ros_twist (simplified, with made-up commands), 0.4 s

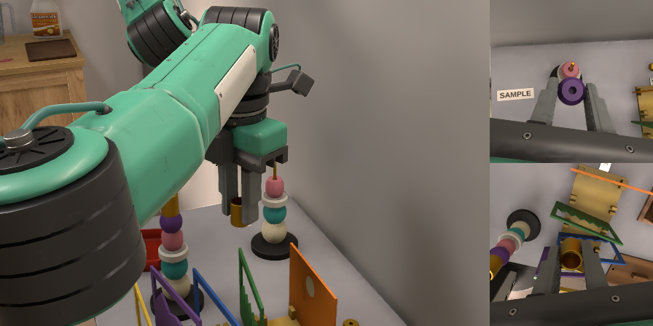R 528 -254 198, -1 0 -100, 49 -87 0, 23. L 599 -57 193, 57 -10 -82, -18 -98 0, 29. Camera 344 -905 590, 25 86 -44, 96 -29 -2

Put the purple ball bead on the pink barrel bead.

right_twist: {linear: {x: 0.000, y: 0.000, z: 0.000}, angular: {x: 0.00, y: 0.00, z: 0.00}}
right_gripper: {position: 0.000}
left_twist: {linear: {x: 0.080, y: -0.012, z: -0.015}, angular: {x: 0.00, y: -0.01, z: 0.00}}
left_gripper: {position: 0.024}
